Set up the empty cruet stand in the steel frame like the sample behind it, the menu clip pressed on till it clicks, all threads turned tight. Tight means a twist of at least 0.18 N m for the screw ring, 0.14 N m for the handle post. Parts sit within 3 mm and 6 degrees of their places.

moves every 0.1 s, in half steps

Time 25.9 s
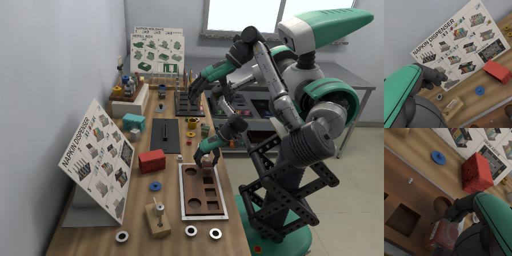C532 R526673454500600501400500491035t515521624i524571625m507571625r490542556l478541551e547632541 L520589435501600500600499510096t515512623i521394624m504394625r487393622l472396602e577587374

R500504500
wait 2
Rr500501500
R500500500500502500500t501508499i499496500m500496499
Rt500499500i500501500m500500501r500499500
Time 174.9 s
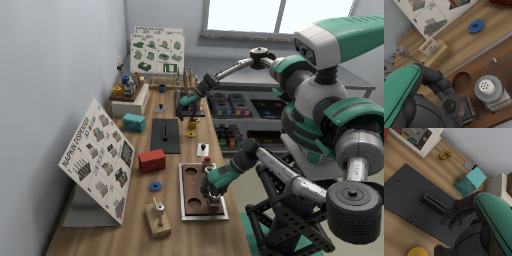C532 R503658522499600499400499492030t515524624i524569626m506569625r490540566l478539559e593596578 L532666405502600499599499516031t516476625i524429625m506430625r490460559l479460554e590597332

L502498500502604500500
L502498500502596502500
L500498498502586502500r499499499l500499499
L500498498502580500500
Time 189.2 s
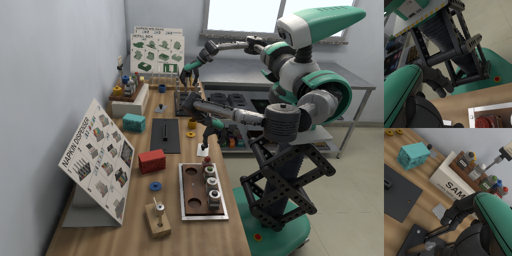C532 R504636580499600499400499493030t515524624i524569626m506569625r490540566l478539559e596593636 L532652463501600499410501457049t515485624i524422625m506421625r490459565l479461559e570589405

B497468499
B498476500
B498485500
hold
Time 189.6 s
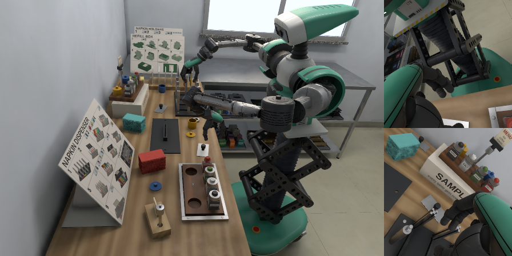C532 R505636591499600499400499493030t515524624i524569626m506569625r490540566l478539559e596593647 L532652474501600499410501457049t515485624i524422625m506421625r490459565l479461559e570589416

hold
hold
hold
hold
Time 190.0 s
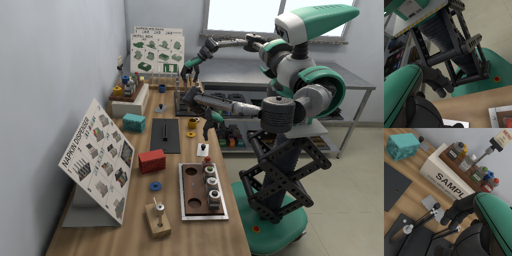C532 R505635590499600500400499493030t515524624i524569626m506569625r490540566l478539559e596593647 L533652473501600499410501457049t515485624i524422625m506421625r490459565l479461559e570589416

hold
hold
hold
L501488504500494500500t500503500i500497500m500497500
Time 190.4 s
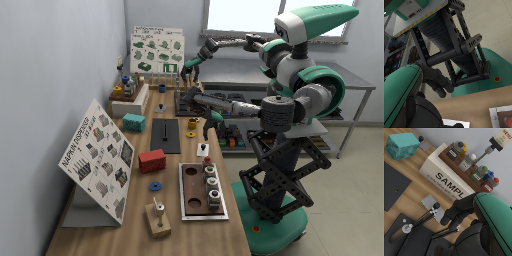C532 R505635591499600500400499493030t515524624i524569626m506569625r490540566l478539559e596593647 L533652474501600499410501457049t515485624i524422625m506421625r490459565l479461559e570589416

L498476514500488500500
L492482544500476500500
L488500574500464500500
L485514595500450500500e477504525
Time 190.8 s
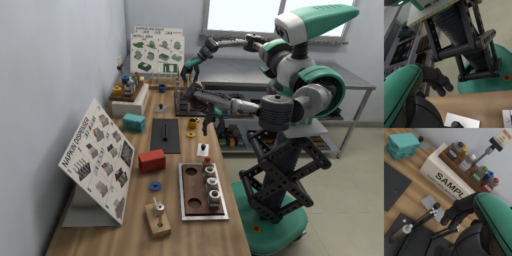C532 R505635591499600500400499493030t515524624i524569626m506569625r490540566l478539559e596593647 L531650482502600499418501443054t515488624i524419625m506419625r490459565l479461559e568589418

L482520601500440502500e483502521
L483522599502434502500e488500516
L485524595502432502500
L484524591502430502500
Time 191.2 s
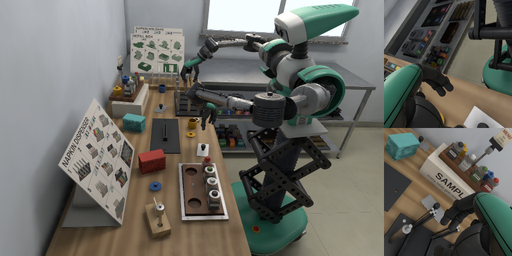C532 R505635591499600500400499493030t515524624i524569626m506569625r490540566l478539559e596593647 L527654502502600499451500413054t515488624i524419625m506419625r490459565l479461559e565589422

L486524589502430502500
L486524587502430502500e483478526
L486524587500430502500
L486526589500430502500
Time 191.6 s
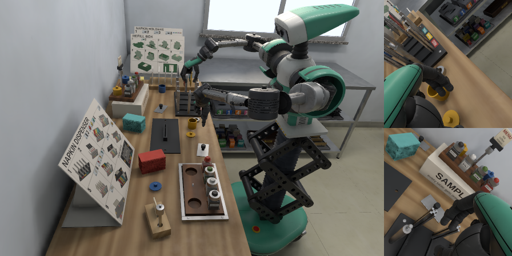C532 R505635591499600500400499493030t515524624i524569626m506569625r490540566l478539559e596593647 L524660520502600499498499400054t515488624i524419625m506419625r490459565l479461559e561586428

L488524588501432504500e470416593
Re500502500 L490520572501444504500e478400608
L491514556501458504500e493404610
L492516545500464502500e501426609
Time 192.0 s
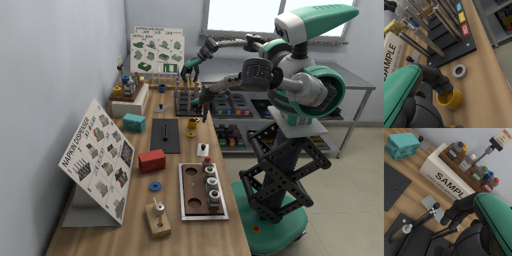C532 R505636591499600500400499493030t515524624i524569626m506569625r490540566l478539559e596593647 L522664535501600499538499407054t515488624i524419625m506419625r490459565l479461559e556569448

L492516545500464502500e501454597
L490520562500458500500e485518567
Re500500498 L485524581500448502500e469578541
L482530589500446502500e467610537
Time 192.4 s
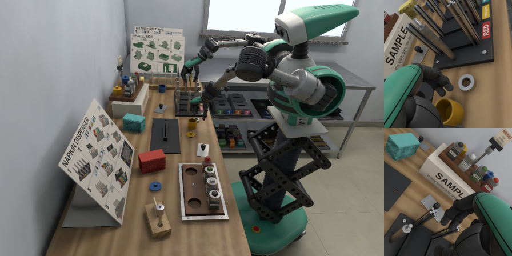C532 R505635591499600500400499493030t515524624i524569626m506569625r490540566l478539559e596593647 L520668548501600499563498423054t515488624i524419625m506419625r490459565l479461559e554571463

L482532587503452504500e476616546
L488534562500464502500e487600538
L494532533500478502500e495578519
L497520510500490502500e499544504
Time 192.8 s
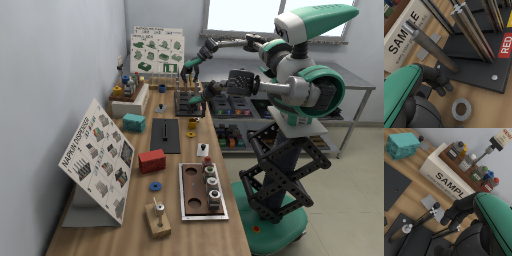C532 R505636591499600500400499493030t515524624i524569626m506569625r490540566l478539559e596593647 L517674561501600499581499441054t515488624i524419625m506418625r490459565l479461559e550590470

hold
hold
hold
L500514500e499522496
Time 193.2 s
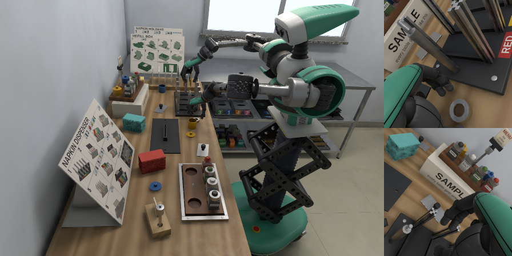C532 R505635591499600500400499493030t515524624i524569626m506569625r490540566l478539559e596593647 L517676561500600499582500443054t515488624i524419625m506419625r490459565l479461559e550593471

L498526500t500496500i500503500m500502500e501544494
L498534500t500494500i500505500m500505500e503554492
L500530498i500505500e503548495
L502520498t500496500i500505500m500505500e503532494
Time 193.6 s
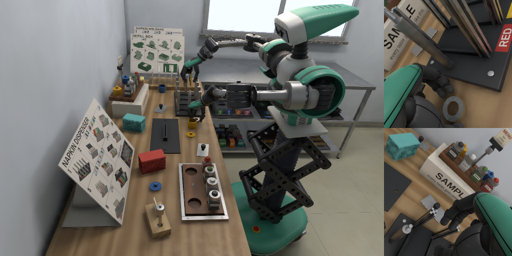C532 R505635591499600500400499493030t515524624i524569626m506569625r490540566l478539559e596593647 L517682561500600499582499443045t515483624i524423625m506423625r490459565l479461559e551602469

L500506500t500496500i500505500m500505500
Li500505500m500505500
Lt500497500i500505500m500505500
Lt500496500i500505500m500504500
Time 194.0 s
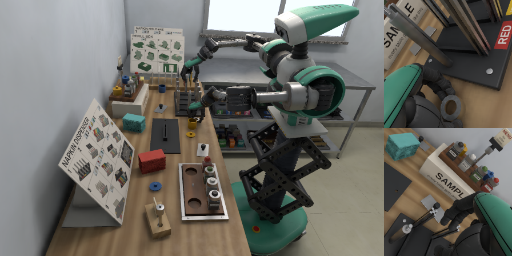C532 R505635591499600500400499493030t515524624i524569626m506569625r490540566l478539559e596593647 L517683561500600499582500443036t515479624i524429626m506429625r490459565l479461559e551604469

Lt500499500i500501500m500504500
Li500501500m499500500
Lt500492499i499505499m500503499
Lt501485497i499508498m500506498r500500497l500500497
Lt502481495i499510497m500508497l501500497
L500496500500498500500r500500497
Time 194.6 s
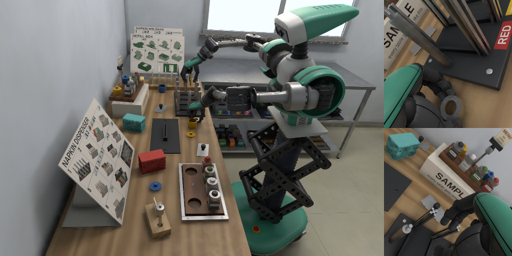C532 R505635591499600500400499493030t515524624i524569626m506569625r490540566l478539559e596593647 L517683561500600499582500443032t515478624i524431625m506431625r490459563l479461557e551603469

L500480500500494500500t502481495i498511497m500509497r500500497l501499498
L500456498500486500500i498511498l500500498
L501424490500474500500r500500497l500500498
L503406475500462500500l500500498e496450486
